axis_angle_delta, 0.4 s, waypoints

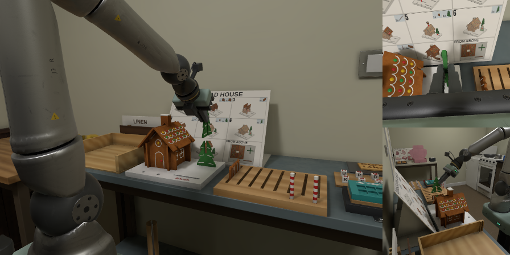R 500 -54 188, 74 0 -67, 1 -100 1, 6. Base. Camera -212 -390 299, 87 47 -18, 47 -88 -4

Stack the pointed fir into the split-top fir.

position: 0.0 0.5 -5.5; rotation: 0.97 0.24 0.04 0.2; gripper: 0.5
base: 0.0 0.0 0.0
